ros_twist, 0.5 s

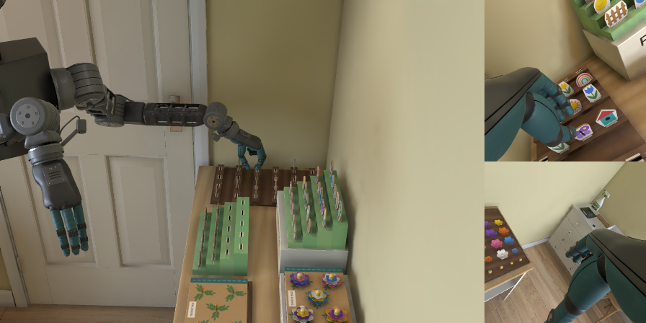R 611 69 463, 0 0 -100, 100 0 0, 96, tips 15 -12 123, 21 106 124, 4 106 125, -13 107 122. L 92 767 113, 6 10 -99, -52 -85 -12, 15, tips 15 -32 124, 24 -62 126, 7 -62 125, -10 -40 66. Base. Camera 1518 -62 1151, -74 41 -53, 48 88 1

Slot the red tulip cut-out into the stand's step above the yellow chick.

right_twist: {linear: {x: 0.000, y: 0.000, z: 0.000}, angular: {x: 0.00, y: 0.00, z: 0.00}}
right_gripper: {position: 0.096}
right_thumb: {thumb_x: 0.000, thumb_y: 0.000, thumb_z: 0.000}
right_index: {index_x: 0.000, index_y: 0.000, index_z: 0.000}
right_middle: {middle_x: 0.000, middle_y: 0.000, middle_z: 0.000}
right_ring: {ring_x: 0.000, ring_y: 0.000, ring_z: 0.000}
left_twist: {linear: {x: -0.077, y: 0.079, z: -0.038}, angular: {x: 0.00, y: 0.00, z: 0.00}}
left_gripper: {position: 0.015}
left_thumb: {thumb_x: 0.000, thumb_y: 0.000, thumb_z: 0.000}
left_index: {index_x: 0.000, index_y: 0.000, index_z: 0.000}
left_middle: {middle_x: 0.000, middle_y: 0.000, middle_z: 0.000}
left_ring: {ring_x: 0.000, ring_y: 0.000, ring_z: 0.000}
cmd_vel: {linear: {x: 0.000, y: 0.000}, angular: {z: 0.000}}
